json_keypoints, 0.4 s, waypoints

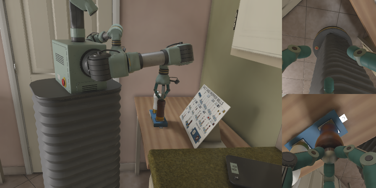R 508 -72 185, -1 0 -100, -100 6 1, 17, tips 0 -16 146, 16 9 146, -13 8 146. L 343 218 326, 0 0 -100, 82 -57 0, 65, tips 0 40 146, 35 -20 146, -35 -20 146. Base. Camera -282 -954 605, 55 77 -33, 82 -57 4
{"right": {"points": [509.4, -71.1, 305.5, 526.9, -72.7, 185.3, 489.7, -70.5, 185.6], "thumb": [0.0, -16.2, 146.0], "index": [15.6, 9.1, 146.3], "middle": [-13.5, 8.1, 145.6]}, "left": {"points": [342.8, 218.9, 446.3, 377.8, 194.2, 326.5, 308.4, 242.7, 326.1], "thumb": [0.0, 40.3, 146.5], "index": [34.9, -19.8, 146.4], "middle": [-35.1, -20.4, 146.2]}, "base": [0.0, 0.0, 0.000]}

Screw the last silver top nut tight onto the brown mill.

{"right": {"points": [509.6, -71.7, 306.1, 514.0, -80.9, 186.0, 502.7, -61.5, 186.2], "thumb": [0.0, 7.5, 132.2], "index": [-14.6, -10.6, 122.3], "middle": [14.1, -8.0, 124.8]}, "left": {"points": [342.5, 218.5, 446.4, 377.9, 193.7, 326.6, 307.9, 242.6, 326.2], "thumb": [0.0, 40.5, 146.5], "index": [34.7, -19.8, 146.4], "middle": [-35.7, -20.6, 146.2]}}
